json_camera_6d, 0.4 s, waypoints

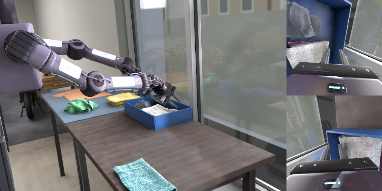R 184 42 1561, 69 55 47, -57 81 -12, 28. L 87 12 1725, 63 62 46, 63 -76 16, 28. Base. Camera 544, -8 -97 -25
{"right": {"position": [0.184, 0.042, 1.561], "rotation": [0.451, 0.185, -0.873, -0.569, 0.814, -0.121], "gripper": 0.028}, "left": {"position": [0.087, 0.012, 1.725], "rotation": [-0.450, -0.190, 0.873, 0.629, -0.761, 0.158], "gripper": 0.028}, "base": [0.000, 0.000, 0.000]}

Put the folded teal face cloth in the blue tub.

{"right": {"position": [0.151, 0.011, 1.532], "rotation": [0.451, 0.184, -0.873, -0.649, 0.740, -0.179], "gripper": 0.033}, "left": {"position": [0.054, -0.022, 1.706], "rotation": [-0.449, -0.189, 0.873, 0.634, -0.756, 0.162], "gripper": 0.033}, "base": [0.000, 0.000, 0.000]}
